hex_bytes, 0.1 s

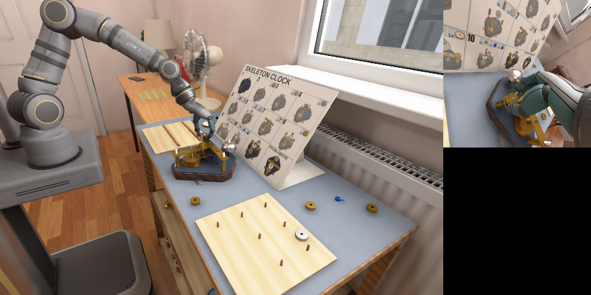R -55 338 675, 0 100 0, 87 0 -49, 19, tips 10 24 104, 21 55 106, 5 55 105. Base. Camera 428, 0 50 87, 100 -1 0

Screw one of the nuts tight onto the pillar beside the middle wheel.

8008008008017F37E9BC67FB7EE801804813802801816802800800800
